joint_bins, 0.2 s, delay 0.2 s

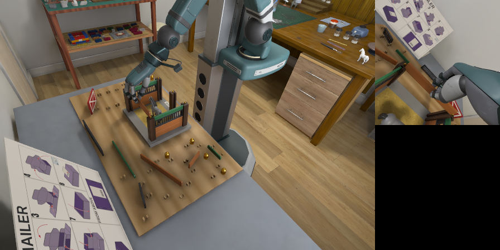R joints 93 24 117 -5 -8, 42 -558 155, -9 -11 -99, 7 -99 10, 0, tips 15 40 124, 25 55 126, 5 55 125. Torso joints 607. Base. Camera 651 -785 653, -56 43 -70, 56 83 6

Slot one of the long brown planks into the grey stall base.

129 130 128 126 128 0 128 128 128 128 128 128 128 128 128 128 128 128 128
